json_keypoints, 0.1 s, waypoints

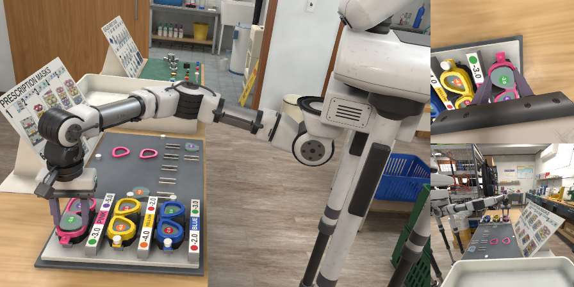R 702 404 76, -1 0 -100, 89 45 -1, 48. Base. Camera 252 901 619, 25 -85 -46, -94 -33 11
{"arm": {"points": [703.1, 404.4, 195.9, 672.2, 389.1, 76.1, 732.6, 419.4, 75.7]}, "base": [0.0, 0.0, 0.000]}

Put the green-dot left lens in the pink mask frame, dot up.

{"arm": {"points": [702.5, 404.0, 190.9, 673.7, 389.9, 70.9, 730.4, 418.6, 70.8]}, "base": [0.2, -0.2, 0.000]}
